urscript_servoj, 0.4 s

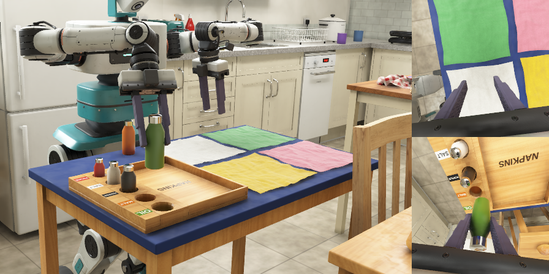R joints 101 39 -94 71 -107 78 -125, 682 -325 167, 46 -18 -87, 37 93 0, 44. L joints 103 34 -90 114 100 -102 -12, 383 153 134, 1 17 -98, 100 -2 0, 64. Torso joints 240. Base. Camera 1566 -1006 480, -70 67 -26, 68 73 3
servoj([1.7598, 0.6748, -1.6359, 1.2311, -1.8648, 1.3648, -2.1879]) # right
rq_move(167) # right
servoj([1.7965, 0.6008, -1.5761, 1.9942, 1.7537, -1.7760, -0.2024]) # left
rq_move(128) # left
set_torso([0.240])
set_base([0.000, 0.000, 0.0000])

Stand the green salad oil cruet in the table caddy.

servoj([1.7292, 0.5262, -1.6154, 0.8643, -1.8330, 1.2868, -2.4135]) # right
rq_move(178) # right
